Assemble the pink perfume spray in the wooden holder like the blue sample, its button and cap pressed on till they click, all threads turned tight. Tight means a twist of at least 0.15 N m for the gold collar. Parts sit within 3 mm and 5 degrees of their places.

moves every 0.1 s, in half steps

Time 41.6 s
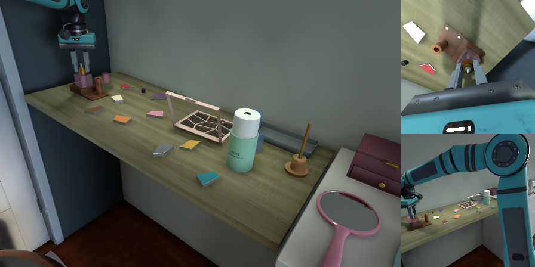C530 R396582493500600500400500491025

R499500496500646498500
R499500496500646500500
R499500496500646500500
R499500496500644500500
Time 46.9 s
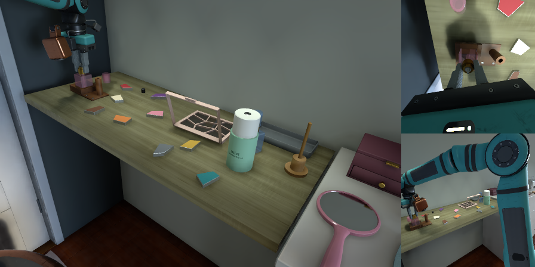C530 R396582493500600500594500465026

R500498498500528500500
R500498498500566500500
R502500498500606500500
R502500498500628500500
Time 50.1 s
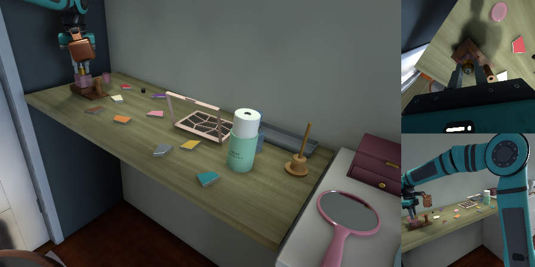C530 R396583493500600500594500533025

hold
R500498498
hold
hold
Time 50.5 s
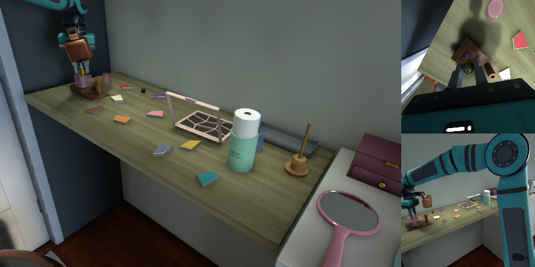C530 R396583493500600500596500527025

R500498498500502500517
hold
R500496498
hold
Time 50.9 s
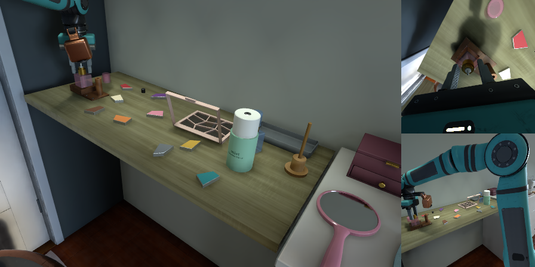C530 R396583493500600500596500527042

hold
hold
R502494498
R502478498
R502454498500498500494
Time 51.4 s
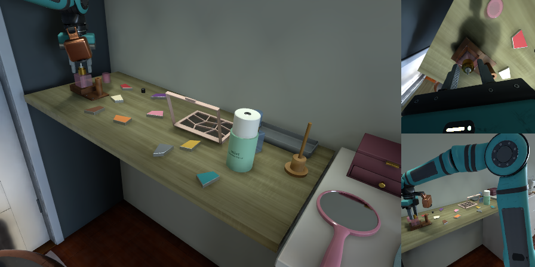C530 R396582493500600500596500526042

R504420497500496500500
R512396498502492500500
R533398500500490500500
R559420502500488500500
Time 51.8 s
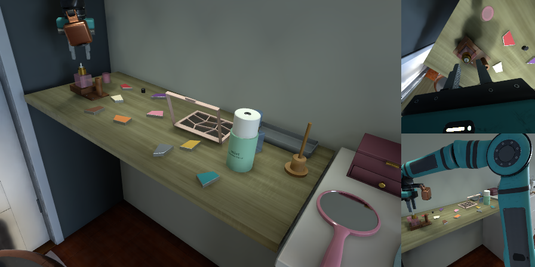C530 R398568493500600500595500530036

R592466506500486500500
R617510508500484500500
R632548510500482500500
R634572511500482500500
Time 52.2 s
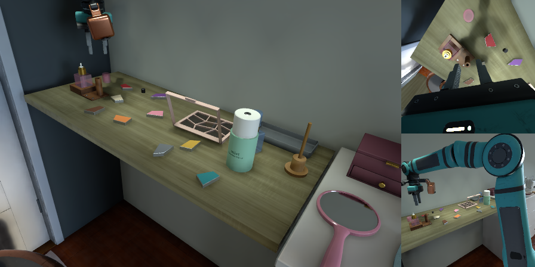C530 R414567495500600500593500538036

R634584509500482498500
R630590510502482498500
R623590507502484498500
R613584507502486498500
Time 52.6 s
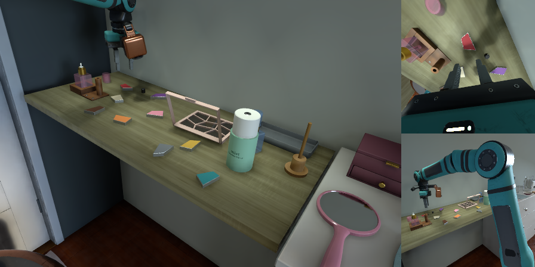C530 R436581497500600500588500547036

R590570505
R563554503500494498500
R535530500
R516514499
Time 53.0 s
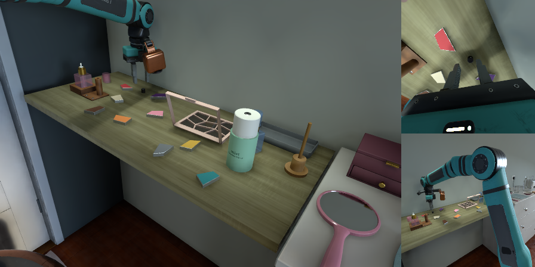C530 R448591498500600500586500551036

hold
R502498498
hold
hold
R500510498
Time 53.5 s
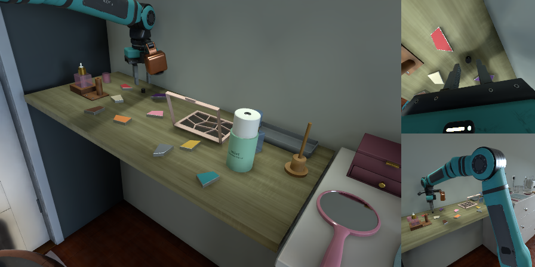C530 R449592498501600500586500551036

R502522500
R502534500
R502534500
R500528498
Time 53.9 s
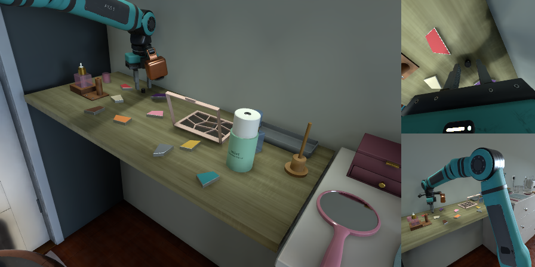C530 R449597499501600500586500551036

R500520498
R500512498
hold
hold
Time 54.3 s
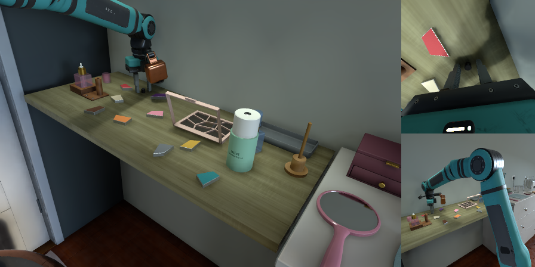C530 R449600499501600500586500551036

R500496498500500500464
hold
R500498498
hold
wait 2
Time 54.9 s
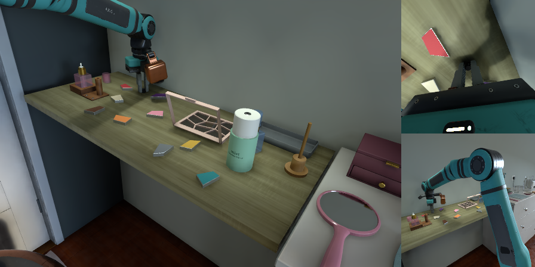C530 R449600499501600500586500551014

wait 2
R499480496
R493460497
R473432495
R448416493
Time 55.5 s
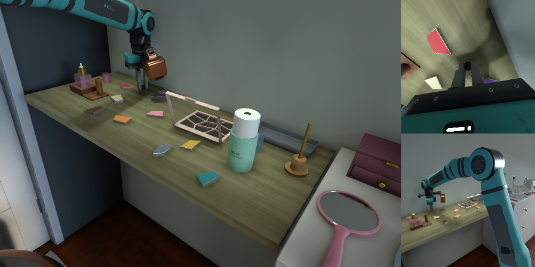C530 R448595499501600500586500551014

R415410488
R392412486500502502500
R374422485
R365430485
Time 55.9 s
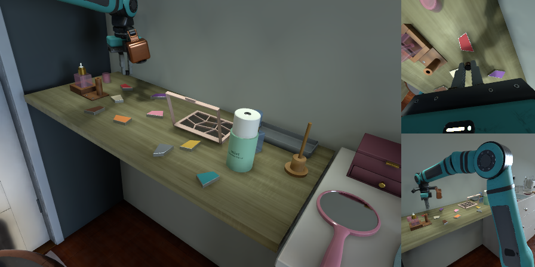C530 R432581497501600500586500550014

R361438485
R361444485
R367450484
R378460485
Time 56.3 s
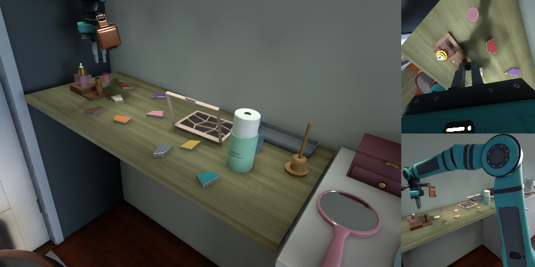C530 R410572495501600500586500550014

R403476488
R429492490
R461500495
hold
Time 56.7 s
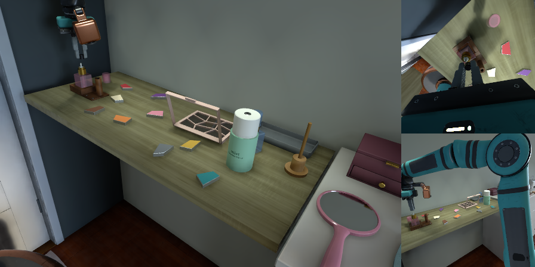C530 R396570493500600500586500550014

hold
hold
R499506496
R499512496
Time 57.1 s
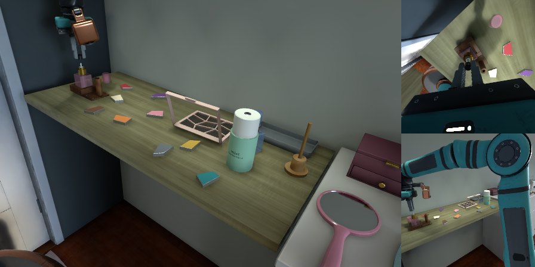C530 R396570493500600500586500550014

R499518496
R499518496
R500516498
R500512498
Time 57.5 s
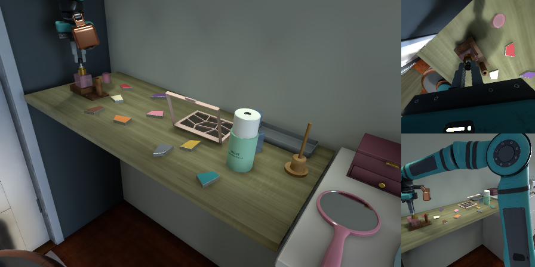C530 R395574493500600500586500550014

hold
R499502496
hold
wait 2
R500502498
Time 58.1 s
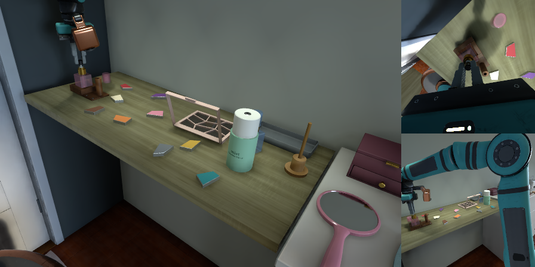C530 R395574493500600500586500550014

R500508498
R500514498
R502516498
R499520496
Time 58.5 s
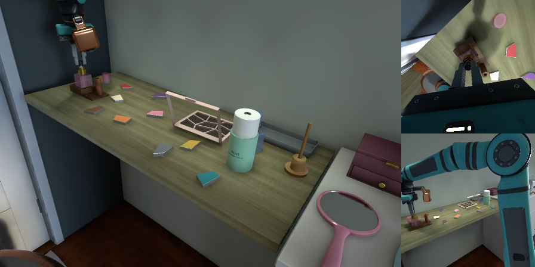C530 R395575493500600500586500550014

R500524498
R499526496
hold
R499518496
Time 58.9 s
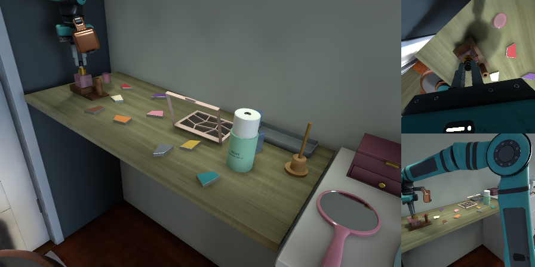C530 R396576493500600500586500551014

R499506496500502500500
R499494496
R499486496
R499478496500500500500
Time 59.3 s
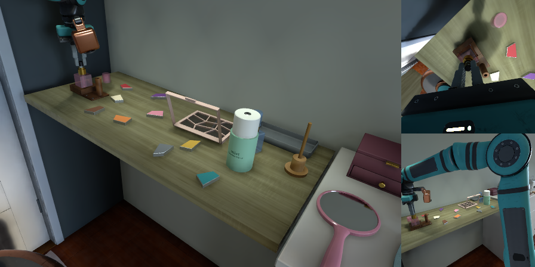C530 R396576493500600500587500550014

R499474496
R500478498
hold
hold
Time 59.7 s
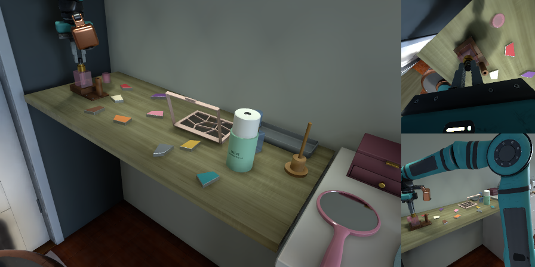C530 R395573493500600500587500550014

R499494496
hold
hold
hold
R500506498
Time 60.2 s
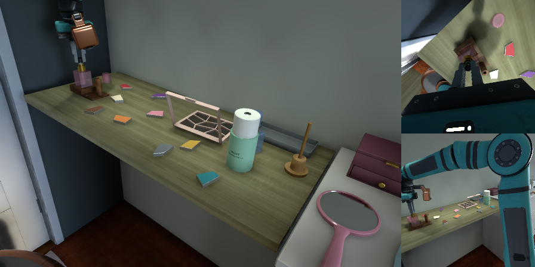C530 R395573493500600500587500550014

R500514498
R500518498
R500516498500500500519
hold
